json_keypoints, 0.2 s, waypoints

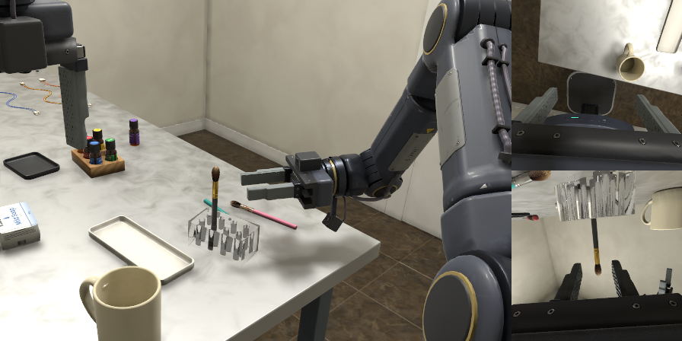R 472 -402 940, 64 77 -7, -77 64 0, 42. L 446 -19 1123, 0 0 -100, 0 -100 0, 110. Camera 64 159 1294, 53 -74 -43, -79 -61 7
{"right": {"points": [395.8, -494.3, 948.4, 496.1, -422.2, 940.0, 448.8, -382.6, 940.1]}, "left": {"points": [445.7, -19.5, 1242.9, 445.6, -84.3, 1122.8, 445.5, 45.7, 1123.0]}}

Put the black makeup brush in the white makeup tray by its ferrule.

{"right": {"points": [398.8, -488.3, 948.8, 499.2, -416.2, 940.4, 451.8, -376.7, 940.5]}, "left": {"points": [445.3, -18.8, 1242.5, 445.3, -83.8, 1122.5, 445.3, 46.2, 1122.5]}}
